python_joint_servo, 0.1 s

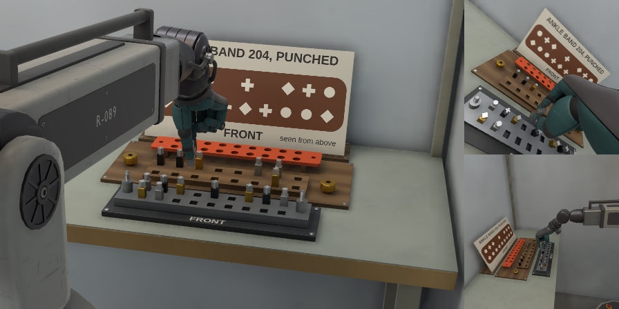R joints -16 84 55 3 -46 -5, 669 196 100, 3 1 -100, 94 33 3, 0, tips 15 38 122, 16 60 122, 7 32 72, -8 28 65, -17 31 57. Torso joints 696. Base. Camera -280 -465 604, 78 48 -41, 53 -84 3
arm.servo_j([-0.271, 1.473, 0.055, 0.056, -0.795, -0.095])
arm.gripper.move(0.000)
arm.move_thumb(0.015, 0.038, 0.122)
arm.move_index(0.016, 0.060, 0.122)
arm.move_middle(0.007, 0.032, 0.072)
arm.move_ring(-0.008, 0.028, 0.065)
arm.move_little(-0.017, 0.031, 0.057)
torso.move(0.696)
base.move(0.000, 0.000, 0.000)

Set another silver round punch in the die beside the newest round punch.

arm.servo_j([-0.296, 1.435, 0.028, 0.037, -0.761, -0.061])
arm.move_thumb(0.016, 0.050, 0.117)
arm.move_index(0.018, 0.050, 0.119)
arm.move_middle(0.007, 0.032, 0.071)
arm.move_ring(-0.008, 0.029, 0.063)
